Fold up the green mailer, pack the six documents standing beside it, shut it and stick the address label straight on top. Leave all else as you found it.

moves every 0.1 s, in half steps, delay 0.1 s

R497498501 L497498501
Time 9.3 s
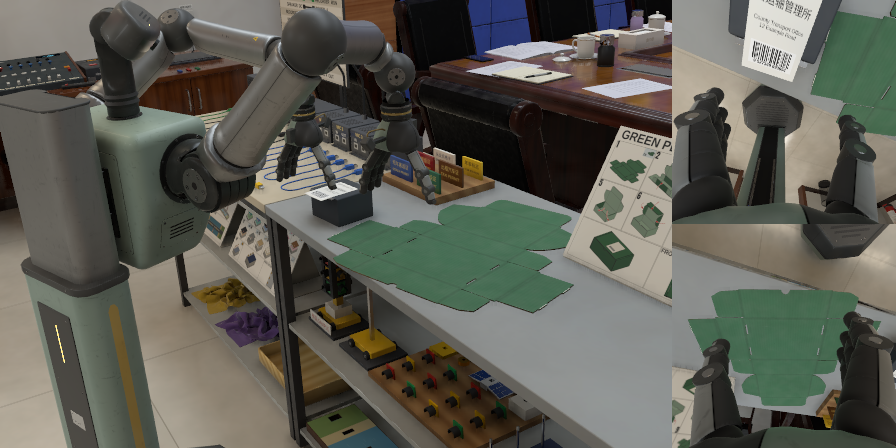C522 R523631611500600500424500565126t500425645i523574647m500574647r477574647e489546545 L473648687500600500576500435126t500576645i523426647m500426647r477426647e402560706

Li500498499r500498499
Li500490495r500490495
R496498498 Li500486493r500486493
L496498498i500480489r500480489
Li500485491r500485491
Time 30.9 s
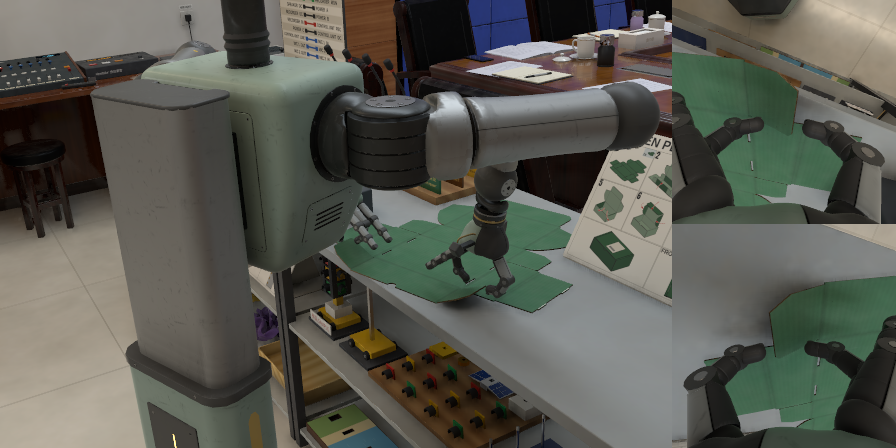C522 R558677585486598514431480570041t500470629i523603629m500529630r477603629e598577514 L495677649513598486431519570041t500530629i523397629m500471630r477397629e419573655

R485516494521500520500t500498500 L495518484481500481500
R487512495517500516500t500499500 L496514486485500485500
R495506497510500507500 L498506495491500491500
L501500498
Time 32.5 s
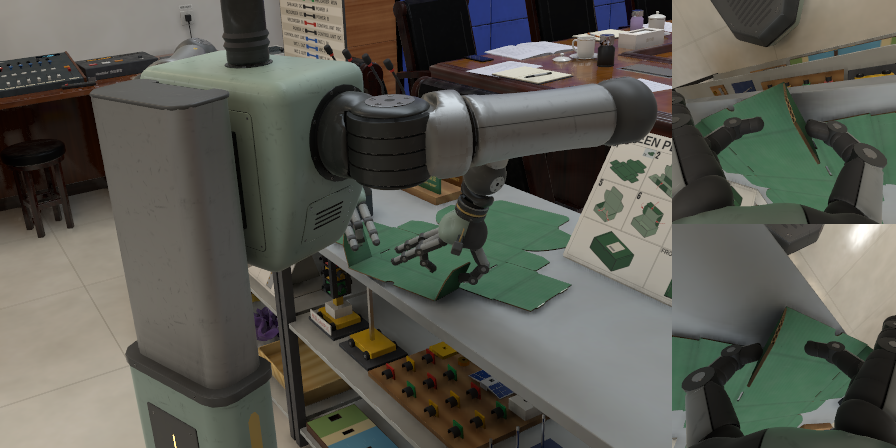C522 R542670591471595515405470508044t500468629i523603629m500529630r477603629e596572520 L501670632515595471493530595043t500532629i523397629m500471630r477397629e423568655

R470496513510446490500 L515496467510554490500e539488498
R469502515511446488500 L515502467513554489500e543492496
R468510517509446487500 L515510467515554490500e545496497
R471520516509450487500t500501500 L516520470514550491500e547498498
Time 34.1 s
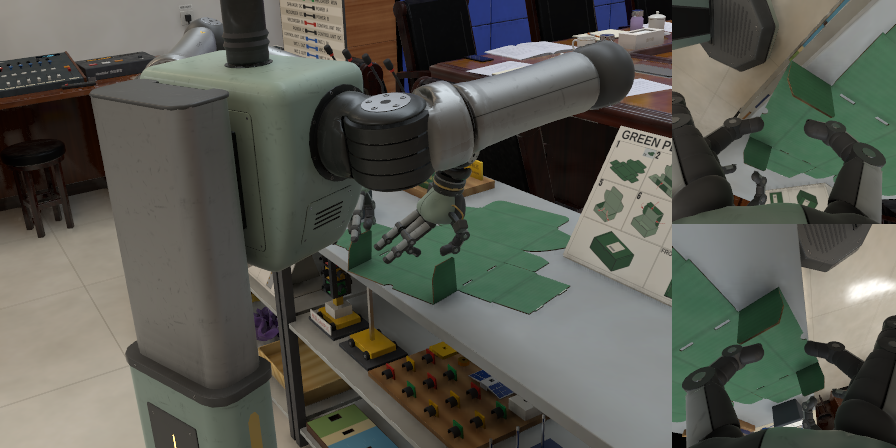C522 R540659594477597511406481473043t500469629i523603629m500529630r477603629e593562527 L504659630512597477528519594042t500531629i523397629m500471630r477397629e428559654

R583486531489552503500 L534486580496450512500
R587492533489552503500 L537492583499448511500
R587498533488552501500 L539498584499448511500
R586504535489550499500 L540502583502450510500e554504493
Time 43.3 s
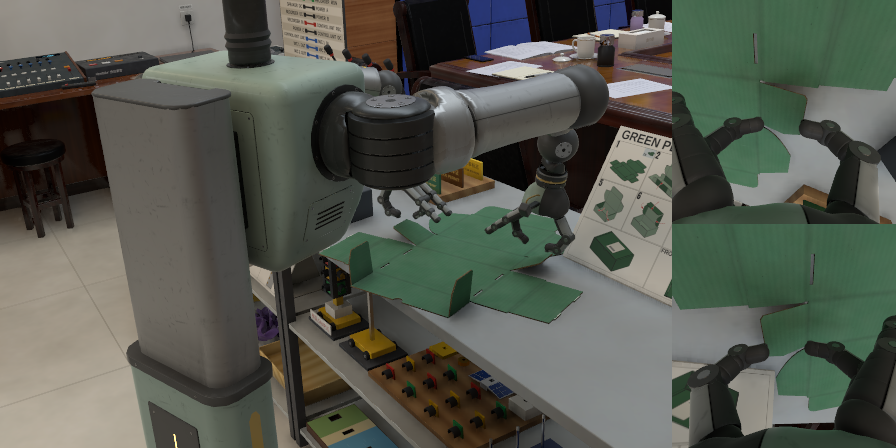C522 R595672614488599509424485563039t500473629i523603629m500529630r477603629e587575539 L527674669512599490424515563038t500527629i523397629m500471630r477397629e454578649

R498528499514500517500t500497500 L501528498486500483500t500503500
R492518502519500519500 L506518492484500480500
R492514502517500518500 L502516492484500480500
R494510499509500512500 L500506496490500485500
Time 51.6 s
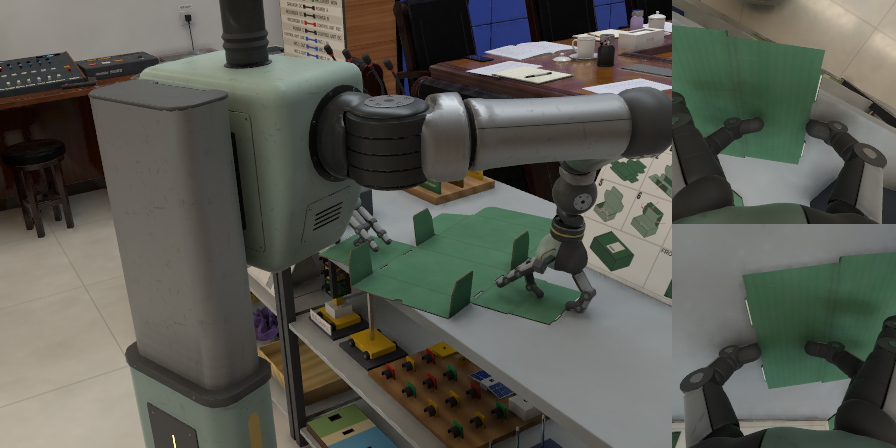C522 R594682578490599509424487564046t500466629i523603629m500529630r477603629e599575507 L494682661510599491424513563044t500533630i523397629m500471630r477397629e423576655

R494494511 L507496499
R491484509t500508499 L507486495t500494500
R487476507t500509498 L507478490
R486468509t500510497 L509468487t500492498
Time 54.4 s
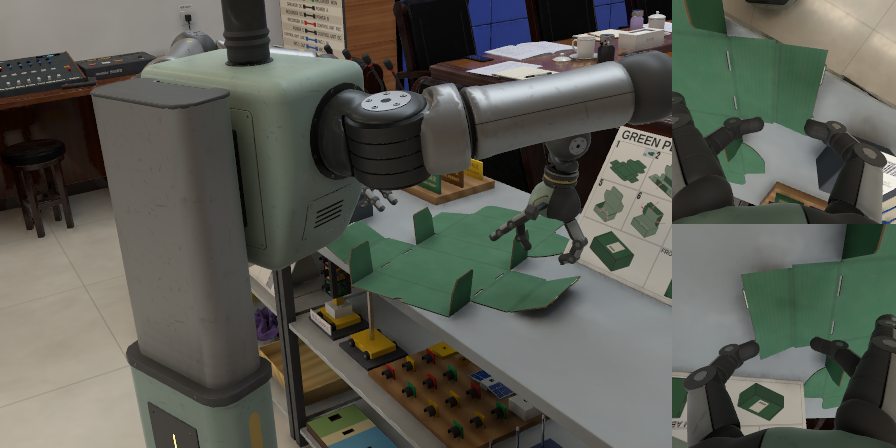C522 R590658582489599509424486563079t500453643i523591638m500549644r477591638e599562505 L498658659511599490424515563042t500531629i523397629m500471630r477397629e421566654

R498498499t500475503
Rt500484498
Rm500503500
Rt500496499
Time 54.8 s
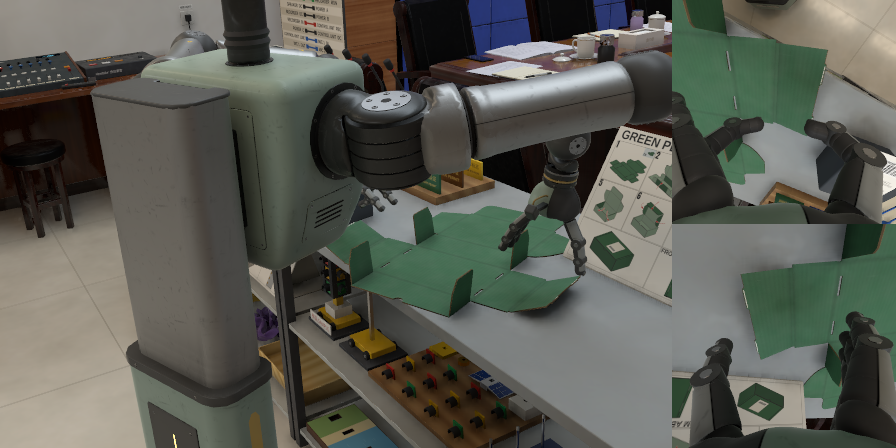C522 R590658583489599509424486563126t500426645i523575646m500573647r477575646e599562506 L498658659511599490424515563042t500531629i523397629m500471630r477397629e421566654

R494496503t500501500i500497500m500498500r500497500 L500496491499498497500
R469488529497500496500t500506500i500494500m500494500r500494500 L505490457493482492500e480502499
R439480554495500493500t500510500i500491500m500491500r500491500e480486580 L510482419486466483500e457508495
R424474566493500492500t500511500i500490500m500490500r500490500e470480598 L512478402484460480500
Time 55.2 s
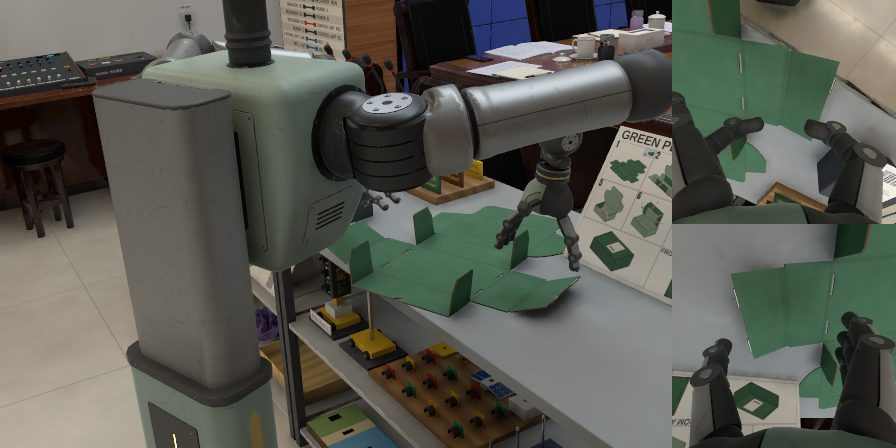C522 R584656588491599507424488564119t500431645i523568647m500567647r477568647e597561513 L500656650519597488418523552042t500531629i523397629m500471630r477397629e415567654

R423472568493500492500t500510500i500490500m500490500r500490500e460470604 L511478399483460477500
R428478566493500492500t500508500i500490500m500490500r500490500e450464602 L512482402485460478500
R435480563493500492500t500506500i500490500m500489500r500490500e446474596 L515484404485458478500
R447490553494500494500t500505500i500489500m500489500r500489500e455494576 L516494415488456480500
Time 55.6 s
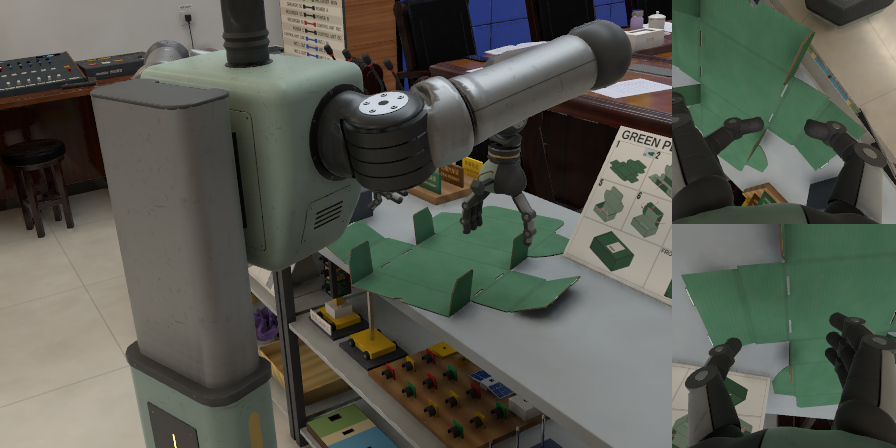C522 R566650605498600501423498564093t500441646i523554647m500553647r477554647e588554534 L504652627541590487411543518042t500531629i523397629m500471630r477397629e405571653

R458500548497500496500t500506500i500489500m500489500r500489500e459502564 L518504421492452482500
R476512537t500507500i500489500m500489500r500489500 L516516432493450483500
R487520529t500508500i500489500m500490500r500489500 L515524442497448485500
R491524525t500509500i500496500m500496500r500496500 L517528448498446487500
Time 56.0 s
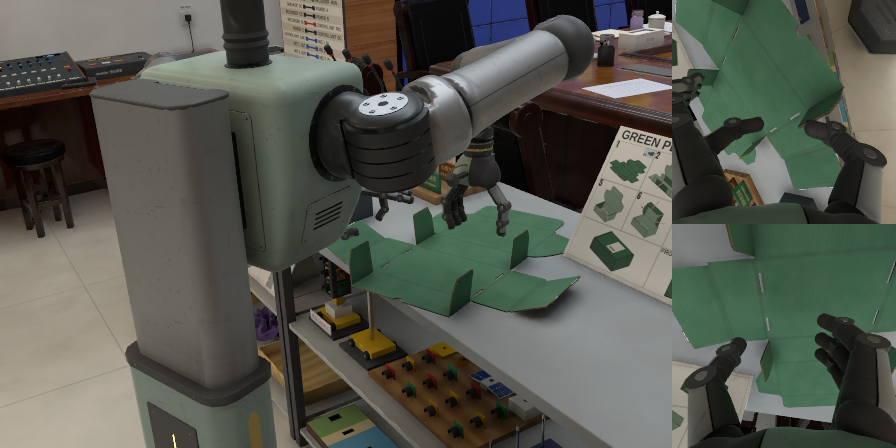C522 R561653612499600500423499564076t500447646i523542647m500541647r477542647e581556545 L507656615553585500416552487042t500531629i523397629m500471630r477397629e408577653

R494526524t500510500i500496500m500497500r500496500 L517530452499446488500
R495526522t500510500 L513532455501450489500e610536502
R495530518t500501499m500497499 L510530460501460489500e615528493
R498532512t500511498i500491499m500491499r500491499 L506528472501474494500e582530492
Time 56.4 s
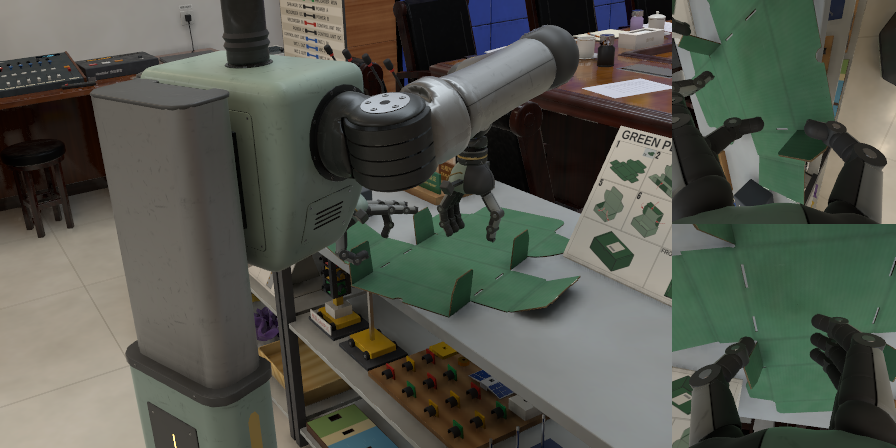C522 R560659618499600500423499564064t500457646i523539647m500538647r477539647e577560550 L510662607556581519430559459042t500531629i523397629m500471630r477397629e429585654

R501536507t500500499i500499500m500499500r500499500 L500530479501486498500e539534491
R501534503t500503500i500501500r500501500 L493530487e500530496
R502538501 L491532488e481528497
R502538501m500502500 L494530490501500498500e471524498
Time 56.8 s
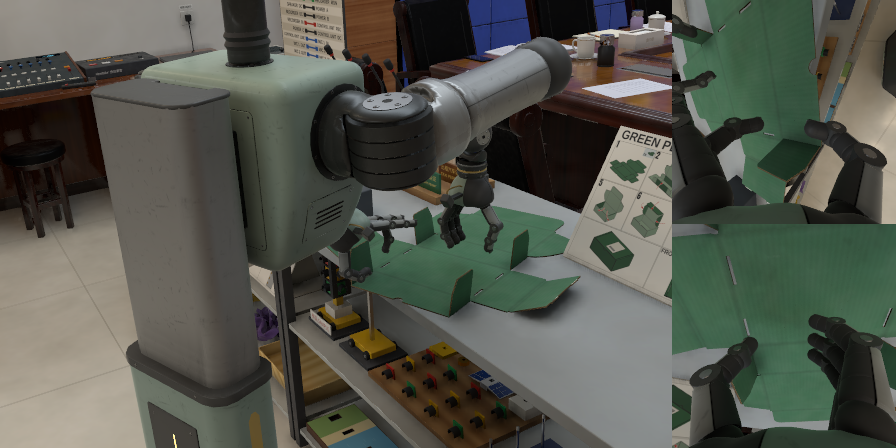C522 R561668619499600500423499564059t500460645i523537647m500537647r477537647e575565552 L510670603555580523433559454042t500531629i523397629m500471630r477397629e433592652

R504534502 L494528490
R501522498 L495516493
R501504498
hold
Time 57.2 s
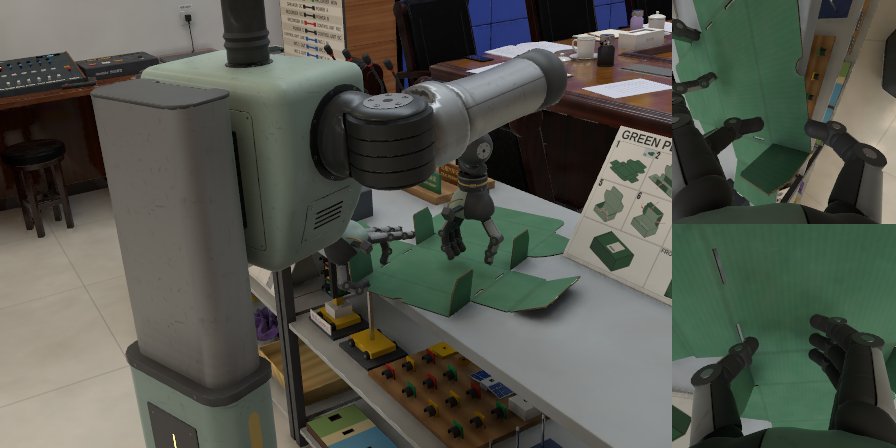C522 R561672620499600500423499564059t500460645i523537647m500537647r477537647e575568553 L509673603556580523434560455042t500531629i523397629m500471630r477397629e429595651

hold
hold
hold
R501512498 L500524496
R501526498 L500548496
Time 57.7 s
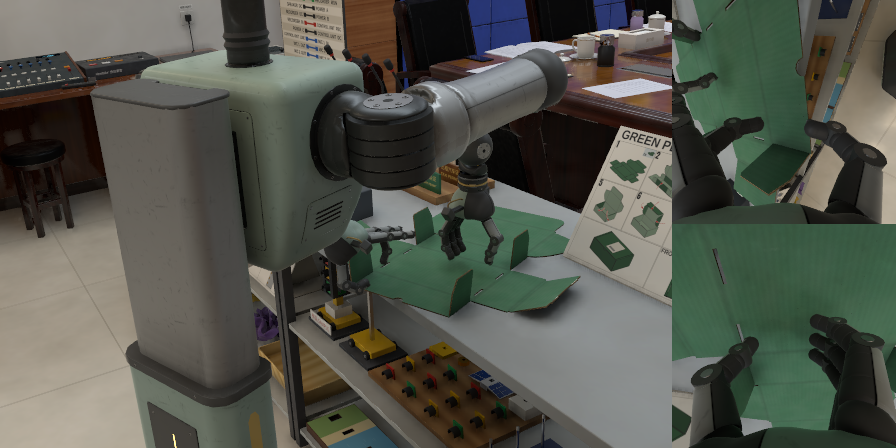C522 R561673620499600501423499564059t500460645i523537647m500537647r477537647e575569553 L509676602556580523434560455042t500531629i523397629m500471630r477397629e427596651

R500530500 L503550499
R502526501 L505542503e505504498
R501522498500498500500 L512524511e509498500
R502520496 L519508519e505494503
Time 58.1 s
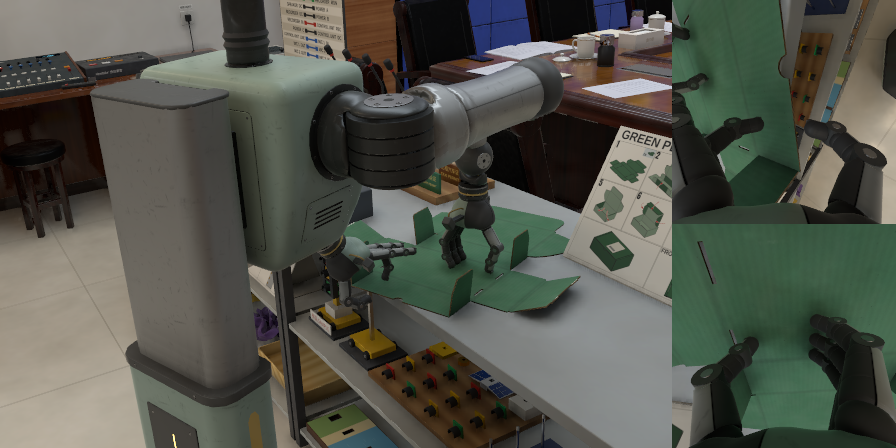C522 R561678620499600500423499564059t500460645i523537647m500537647r477537647e574572555 L510684603556580523434559455042t500531629i523397629m500471630r477397629e427598651

R502528496 L523502526
R502534496 L524498527
L516482517498500504500
R503534495 L510464507496500507500
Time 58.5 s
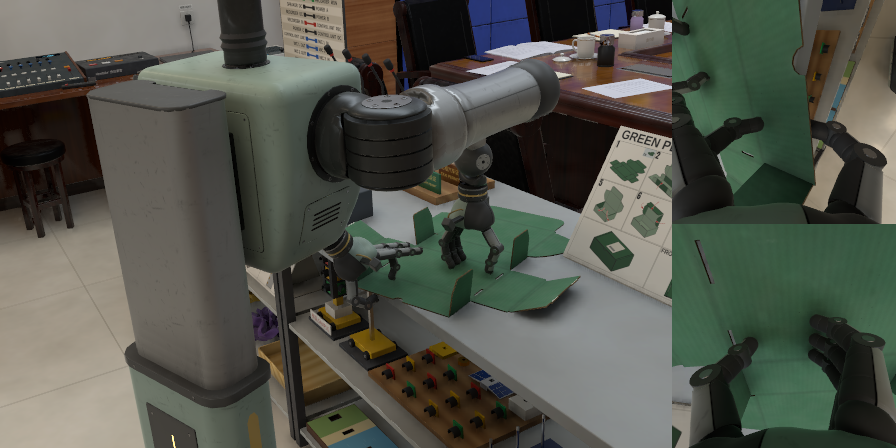C522 R561678620500600501423499564060t500459644i523537646m500537646r477537646e573573555 L514683608555580523433559454042t500531629i523397629m500471630r477397629e428596651

R503534495t500502501i500502501m500502501r500502501 L508458506495500509500e525474504
L510458510494498511500
L515456515494498511500t500498499
Rt500503501m500503501r500503501 L517458518494498511500t500496498
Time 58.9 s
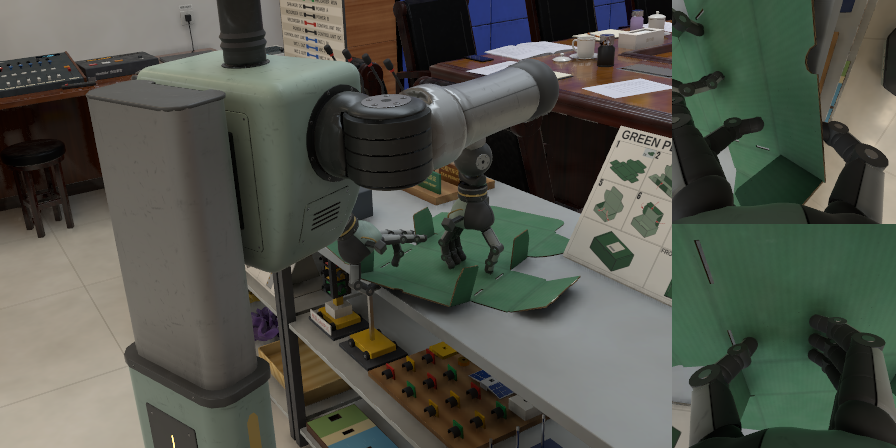C522 R561678620500600501423499564060t500459644i523537646m500537646r477537646e573573555 L516675610550584520430553452046t500535630i523397629m500471630r477397629e433591652

L521462525495498509500t500495498
Ri500503501 L526468528496498507500t500494498
Rt500503501r500503501 L527472530497500505500t500493497
L530478532498498504500
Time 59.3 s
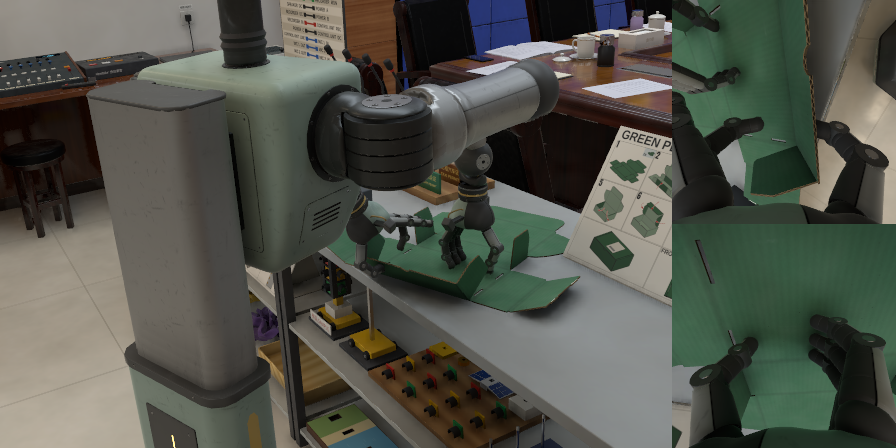C522 R561678620500600501423499564060t500460645i523537646m500537646r477537646e573573555 L519669614546587518428549450045t500534630i523397629m500471630r477397629e436585653

L529484534t500493497e511476501
L526486528500496500500t500493497e512480499
Ri500502502m500503502 L505478503500500500500t500493497
L484466475500504500500t500493497
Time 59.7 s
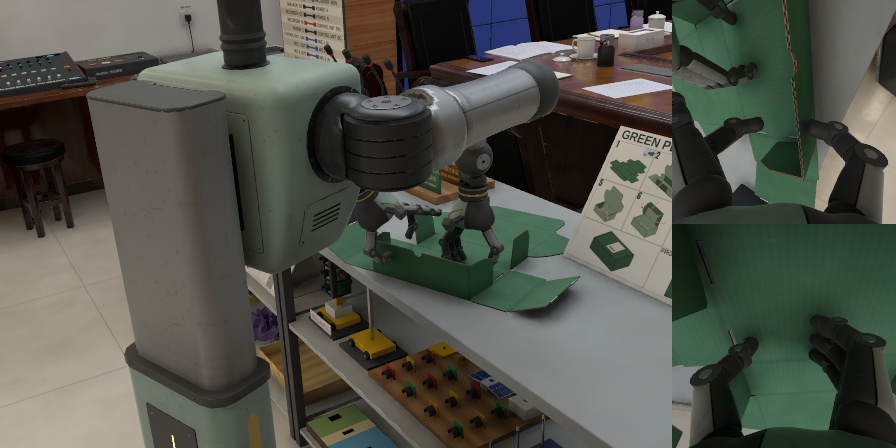C522 R562678620500600501424499564060t500460645i523538646m500538646r477538646e573573555 L523666620545587518429547448043t500532629i523397629m500471630r477397629e437581653

Rr500503502 L477446474502506501500t500494498
Rt500503501 L485428494502510505500t500496499
Rr500503501 L498438529501524514500t500501501
L508460561502540522500t500504502
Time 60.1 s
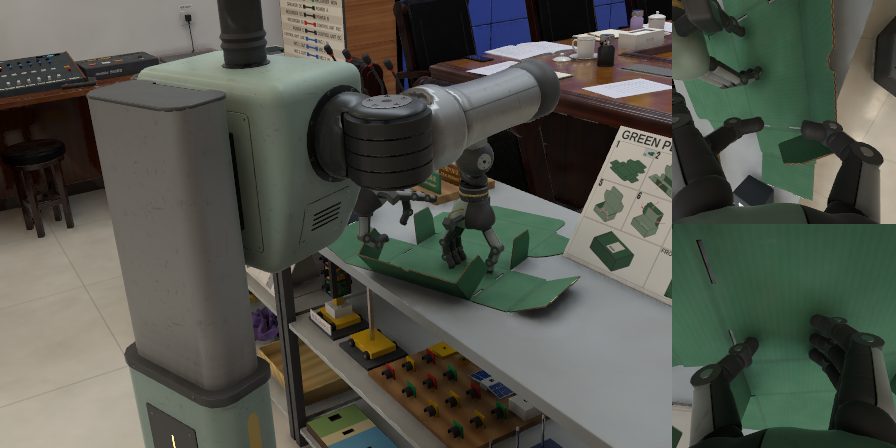C522 R562678620499600501424499564059t500461645i523538647m500538647r477538647e573573555 L519653617544588516424546454037t500526627i523397629m500471630r477397629e435572654

R499536497498498499500 L516476579503548524500
L520484586502554526500t500503501e504464497
L525496579505554525500
R500536496t500502501 L532504572507554522500
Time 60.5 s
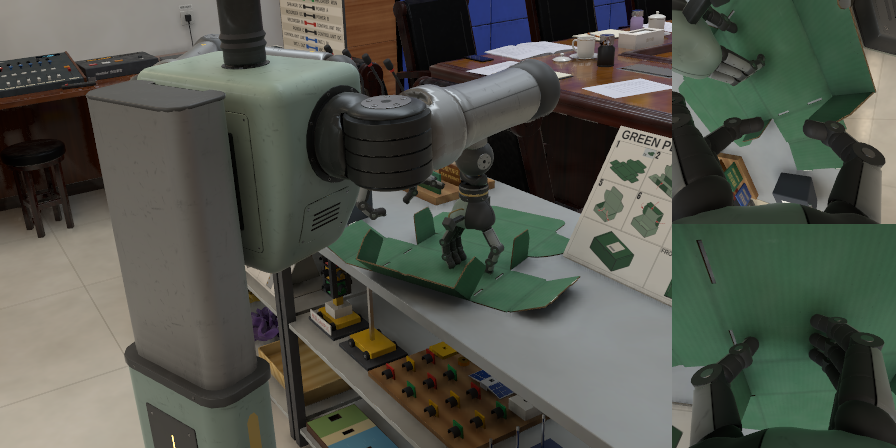C522 R562678620499600501424499565059t500461645i523538647m500538647r477538647e573573555 L522649633530595504406530486041t500530628i523397629m500471630r477397629e435566654

Ri500502500m500503500 L535516566507556522500
L539524562506556519500
L542530561506556519500
L543532559508556518500
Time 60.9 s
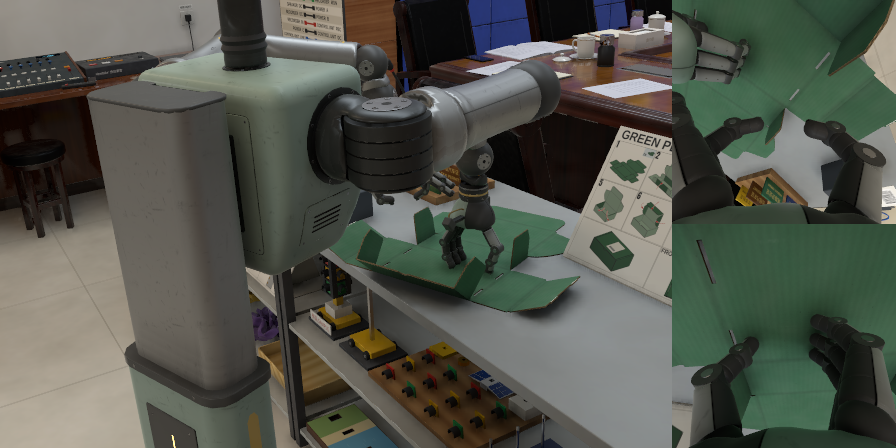C522 R562678620500600501424499565059t500461645i523538647m500538647r477538647e573573555 L529653647515599497405516527041t500530629i523397629m500471630r477397629e451564650

Rm500502501 L541532558508556518500
L537528554507552517500
L525516534506532510500
Ri500501501
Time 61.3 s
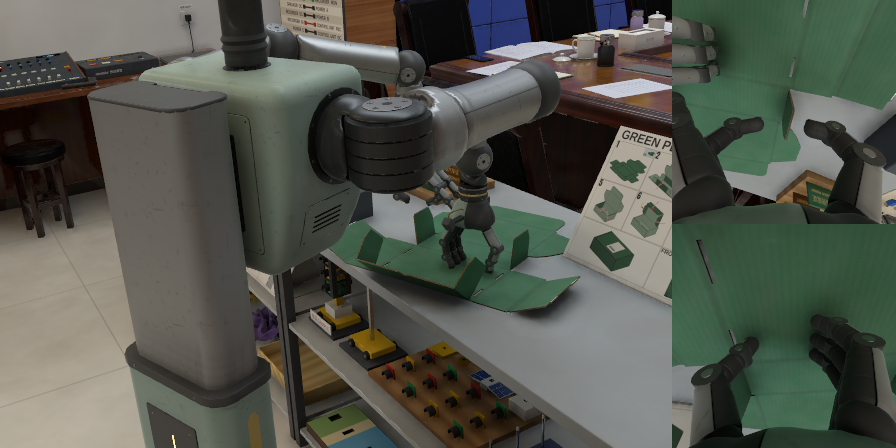C522 R562678620500600501424499564059t500461645i523538646m500538647r477538647e573573555 L537659659501600498422502562041t500531629i523397629m500471630r477397629e470565642

Rr500502500 L500500504
L498500504500500500500
hold
L502502501
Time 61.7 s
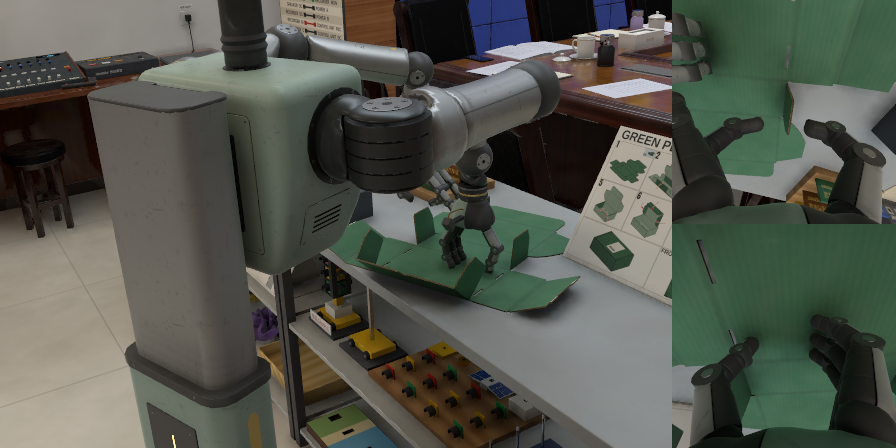C522 R562678620500600501424500564059t500461645i523538646m500538647r477538646e573573555 L537659659501600499423501564041t500531629i523397629m500471630r477397629e470564642

R498534495t500501501 L502504501t500497500m500501500
R498522495r500502501 L501514503t500494500m500505500
R497508494 L500524504e505508498
R493496492500500500500 L500528504500502500500m500505500
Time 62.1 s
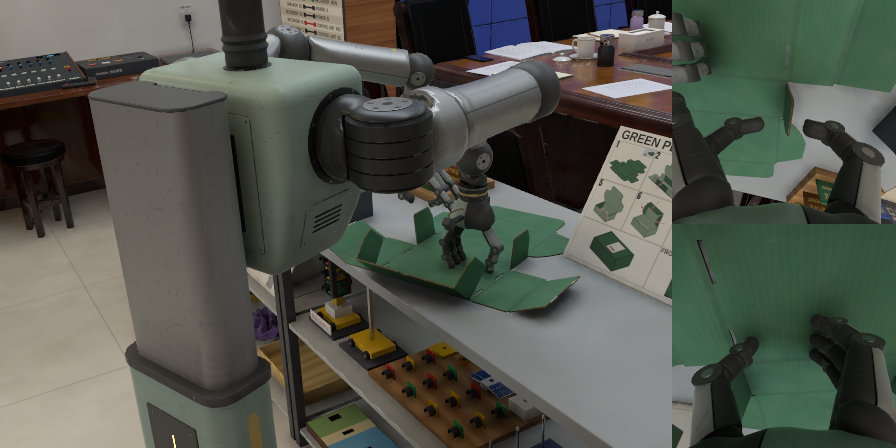C522 R562678620500600500424500564059t500461645i523538647m500538647r477539647e573572555 L537661660500600499423501564036t500527629i523397629m500474630r477397629e470566642

R487486486 L499526502501502498500t500497500m500505500
R475482471i500499500 L495526497m500505500
R464486458t500499499i500499499m500499499r500499499 L496522495t500498500m500504500
R460496451m500498499r500498499e518494483 L497524496t500497500m500504500
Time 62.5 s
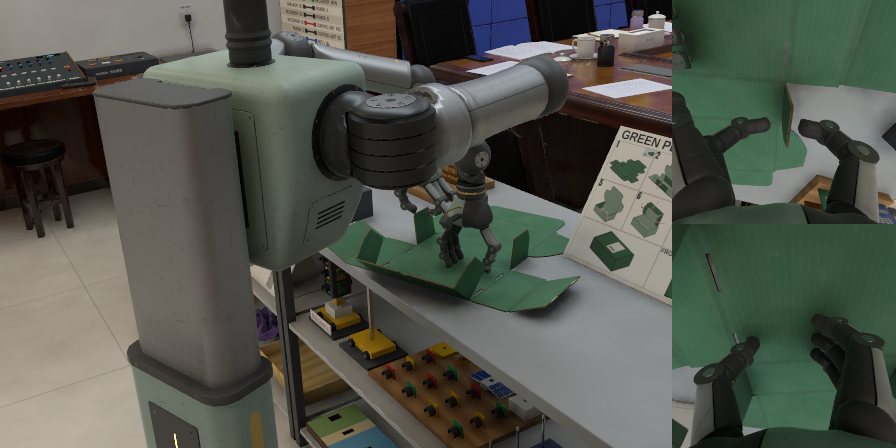C522 R558676616500600500424500565060t500462646i523539647m500540647r477540647e577570551 L537667661501600499424501564027t500524629i523397629m500479630r477397629e470569642

R465504456e514500487 L499524497t500497500m500504500
R472512467e508508493 L498518499t500496500m500504500
R484520480e500510500 Lt500496500m500504501
R491518491e497512505 L499502497t500496500m500504501
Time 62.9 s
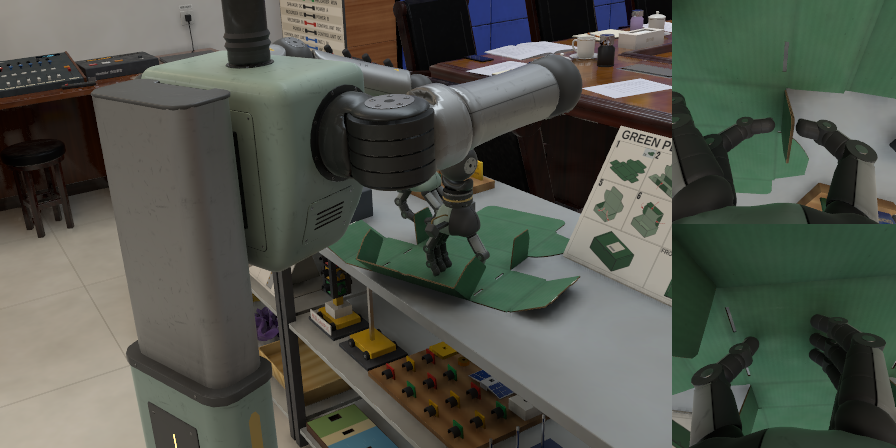C522 R551678608500600500424500565059t500461645i523538646m500538647r477538646e579571549 L537672661501600499424501564018t500520629i523397629m500484630r477397629e471571641

R496516495 L500500496t500496500m500505500
R497520496 L501500494t500496500m500505500
R497524496 L502500496t500496500m500505500
R498526495i500501501m500501501 Lt500496500m500505500
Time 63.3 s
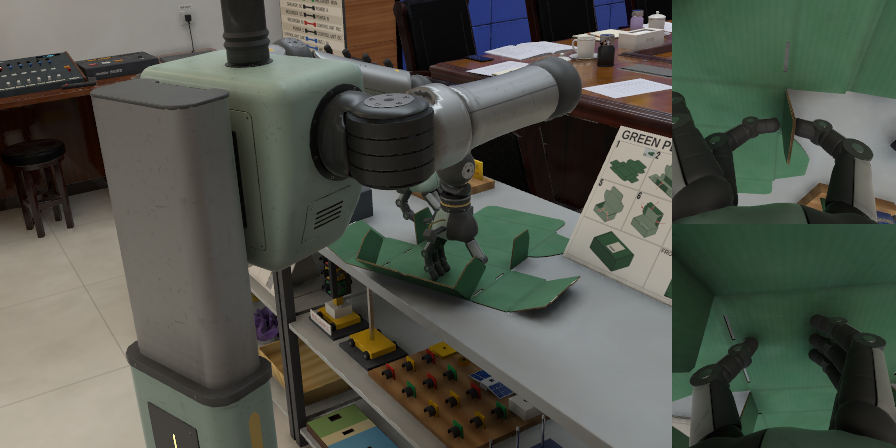C522 R551678608500600501424500565060t500459645i523537646m500537646r477537646e579571549 L537671660501600499424501564008t500516630i523397629m500490631r477397629e471571641

R498526495r500501501 Lt500495499m500505499
Rm500502501 Lt500495499m500505499
Rt500502501 L501500498t500495499m500503500
Rt500503501r500502501 Lt500498498i500501501m500504497r500501501
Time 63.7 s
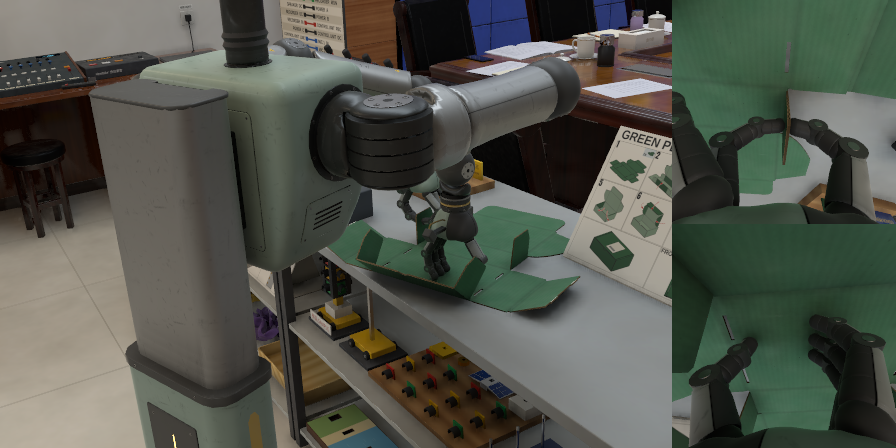C522 R551678608500600501424499565060t500459644i523537646m500536646r477537646e579571549 L537672660501600499424501564000t500512629i523397629m500494631r477397629e472571641

Rm500503501 Lt500492494i500505504m500515490r500505504
Ri500502502 Lt500486489i500506505m500523481r500506505
Rt500503501i500503502r500502501 Lt500484488i500506505m500524479r500506505
Rm500503502 Lt500483488i500506505m500525479r500506505
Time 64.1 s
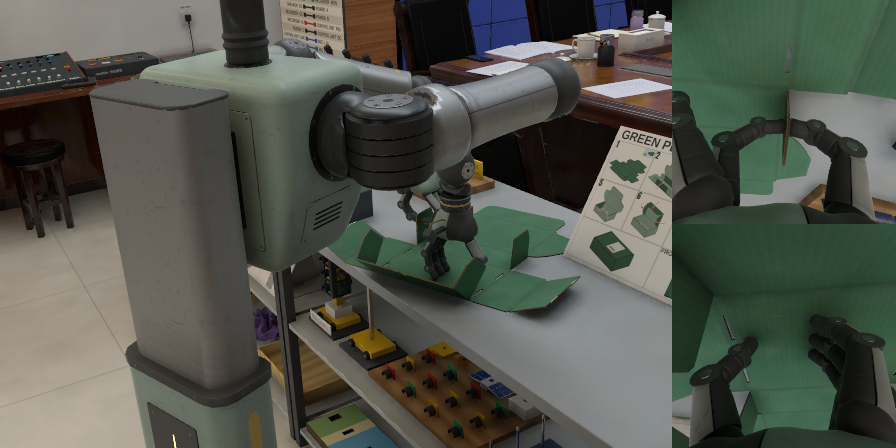C522 R551678608500600501424500565059t500460645i523537646m500537646r477537646e579571549 L538672660501600499424501564000t500511628i523402633m500496630r477402633e472571641

Rm500504501r500502501 Li500506505r500506505
Rt500503501 Li500507505r500507505
Rr500502501 Li500507504r500507504
Ri500503501m500504501
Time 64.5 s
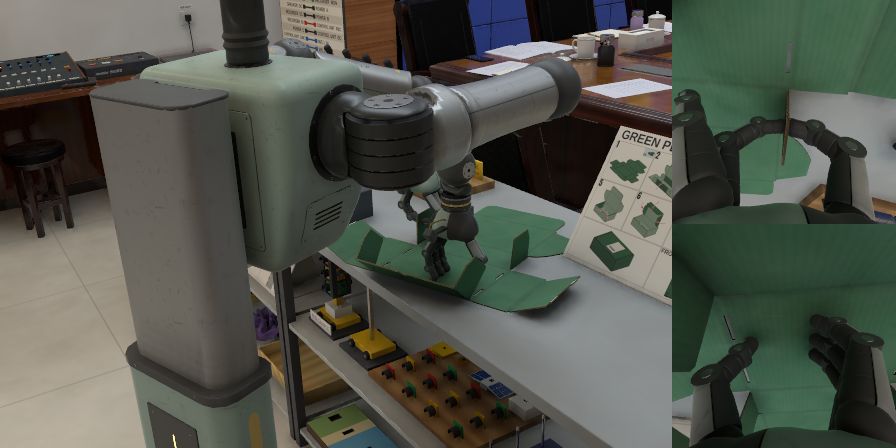C522 R551678608500600501424499565059t500460645i523537647m500537647r477537647e579571549 L538672660501600499424501565000t500510628i523409639m500495630r477409639e472571641

Rr500502501 Li500505503m500526478r500505503
Rt500503500 L499500502i500507504r500507504
L498500504
Rr500503500
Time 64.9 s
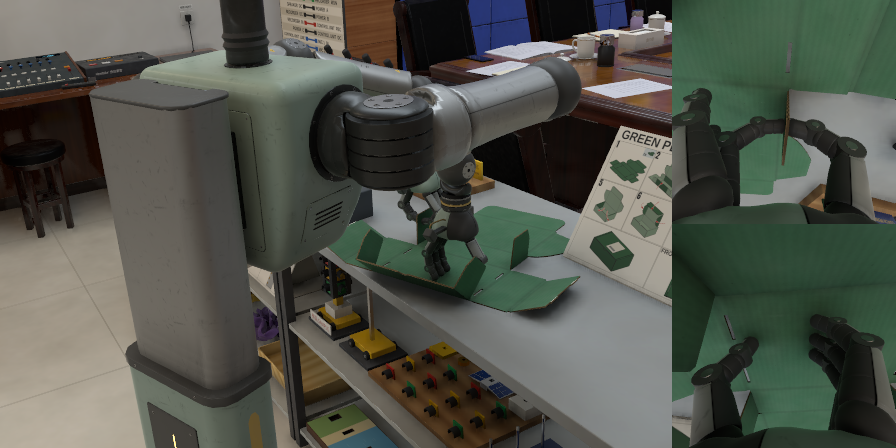C522 R551678608500600501424499565059t500460645i523538647m500537647r477538647e579571549 L537672660501600499424502565000t500510628i523418643m500495630r477418643e472571641

hold
hold
L496498500498500499500
L491496495497500496500i500502500r500502500
L489494492496500495500
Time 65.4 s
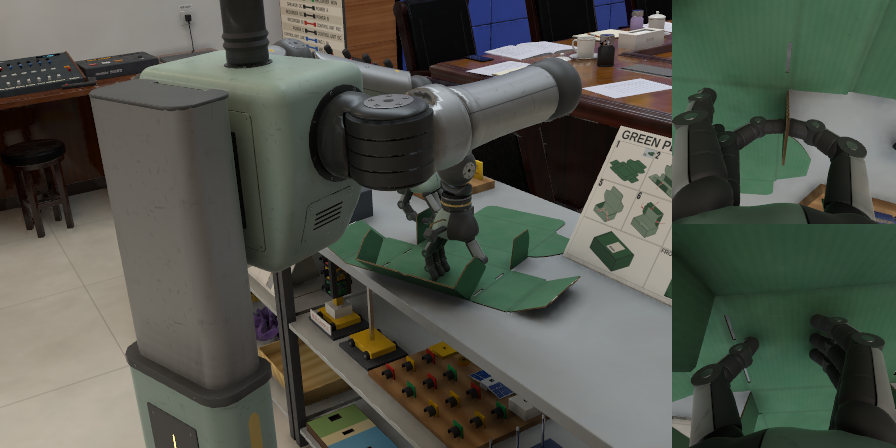C522 R551678608500600501424499564059t500461645i523538647m500538647r477539647e579571549 L537671660503600498424503565000t500510629i523420644m500495630r477420644e470571642

Rr500501501 L490494490494500494500i500502501r500502501
L491496488494500494500
L489496487494500494500
Rr500501500 L490496485492500494500
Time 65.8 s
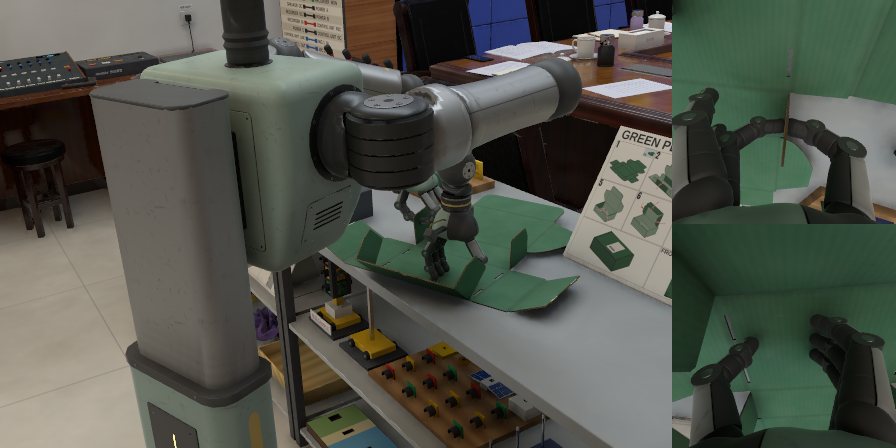C522 R551678608500600501423499564059t500461645i523538647m500538647r477538647e579571549 L536671658507600495424508564000t500511629i523422645m500496630r477422645e464571645

Rm500504500 L490498485492500494500
L490498485492502494500
L492498482494502494500
L491500479493502496500
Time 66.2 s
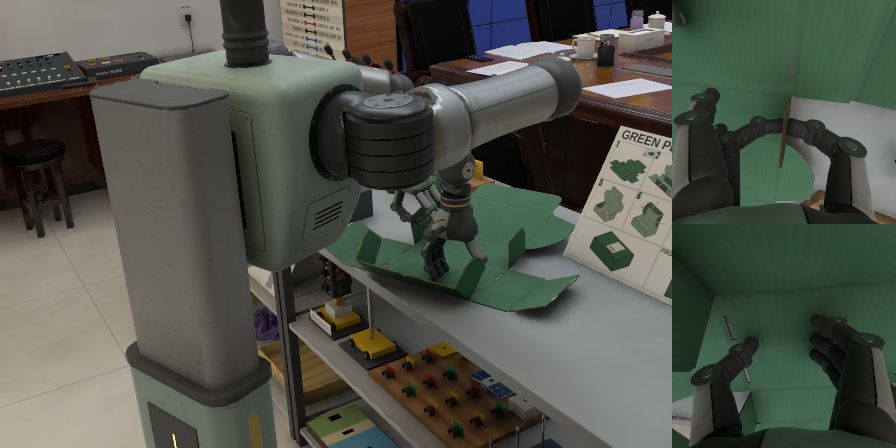C522 R551678608500600500423499564060t500460645i523538647m500538646r477539646e579571549 L533670657512599491424515564000t500511629i523422645m500495631r477422645e458571648

Ri500503501r500500501 L491500479493500496500
L489504478
L487506477496502498500
Rm500503501 L486508475
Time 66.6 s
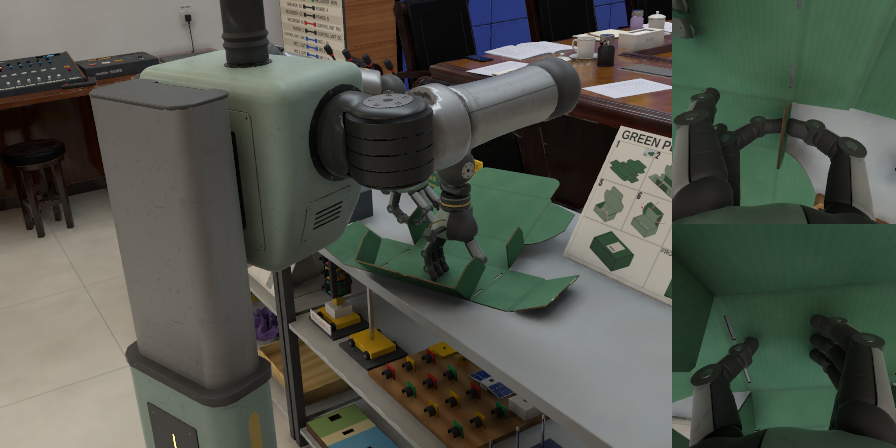C522 R551678608500600501423499564061t500460645i523538646m500539646r477538646e579571549 L531670655515598489424518563000t500511628i523422645m500495631r477422645e454572650

L486510475
L486512475t500484489m500527476
Rm500502501 L488514475
Rr500499501 L487516477
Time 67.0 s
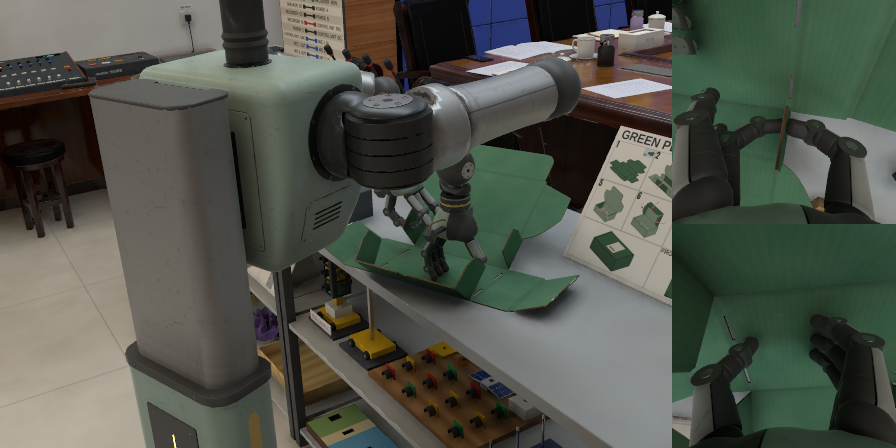C522 R551678608500600501423499564061t500460645i523538647m500539647r477538647e579571549 L529671652515598490425518563000t500511628i523422645m500495631r477422645e451573651

L487518477
L490522476500502504500e508504498
Rm500501501 L492524477502502508500
Ri500504501 L493524478504500509500
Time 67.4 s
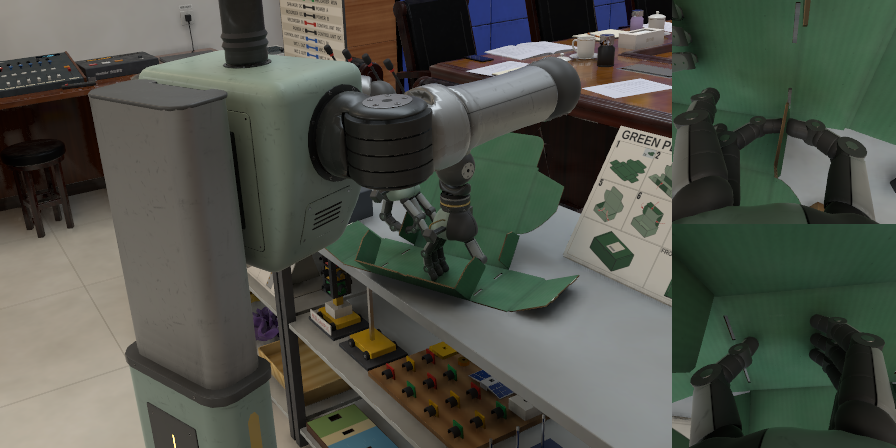C522 R551678608500600501423499564061t500460645i523537647m500539647r477538647e579571549 L527673649513599491425516564000t500510628i523422645m500495631r477422645e451572650

R500526496t500504501r500499500 L493524478504500509500
R500516496 L494524481505502512500
R500506496 L499518486505502512500
R499496497 L499514488506502510500
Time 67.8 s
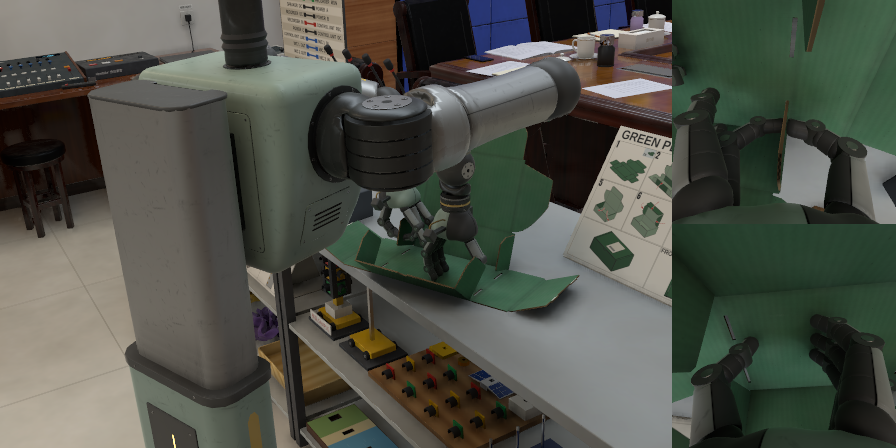C522 R551678608500600501423500564061t500461645i523538647m500539647r477538647e579571549 L526676646506600496423507564000t500510628i523422645m500495631r477422645e456573649

R499480497i500503500 L499514488504502509500t500485491m500527475
R504450493t500500499i500500499m500499500 L497516489503502506500
R510424490t500498499i500498499m500498499 L497520489503502506500
R514414487t500497499i500497499e511442479 L497520489503502506500
